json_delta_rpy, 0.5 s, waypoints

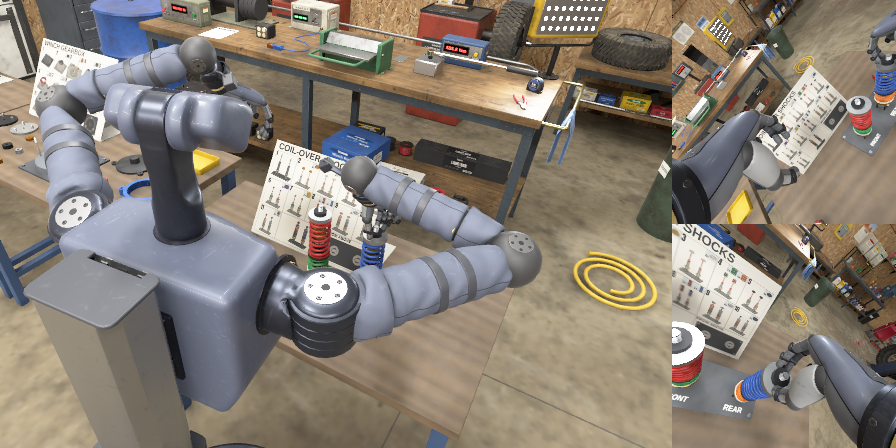R 469 -177 1037, 0 0 -100, 95 -30 0, 28, tips 13 25 124, 24 67 126, 7 68 125, -9 40 59, -21 40 54. L 502 162 1181, 0 -1 -100, -86 50 0, 46, tips 15 -16 124, 24 -77 125, 6 -77 125, -10 -40 66, -22 -39 59. Base. Camera -372 -400 1687, 75 29 -60, 39 -92 5

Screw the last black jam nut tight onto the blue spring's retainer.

{"right": {"position": {"x": -1.1, "y": -1.9, "z": -1.2}, "rotation": {"roll": -0.1, "pitch": 0.5, "yaw": 56.3}, "grip": 0.37, "thumb": {"thumb_x": 1.3, "thumb_y": -3.1, "thumb_z": 0.0}, "index": {"index_x": -0.2, "index_y": 5.8, "index_z": -0.1}, "middle": {"middle_x": -0.2, "middle_y": 3.6, "middle_z": 0.0}, "ring": {"ring_x": 0.0, "ring_y": -0.1, "ring_z": -0.5}, "little": {"little_x": 0.6, "little_y": -0.3, "little_z": -0.4}}, "left": {"position": {"x": -1.3, "y": -1.9, "z": 0.8}, "rotation": {"roll": 0.1, "pitch": -0.1, "yaw": 0.0}, "thumb": {"thumb_x": -0.3, "thumb_y": 0.3, "thumb_z": 0.0}, "index": {"index_x": -0.1, "index_y": 0.2, "index_z": 0.0}, "little": {"little_x": 0.1, "little_y": -0.1, "little_z": -0.2}}}
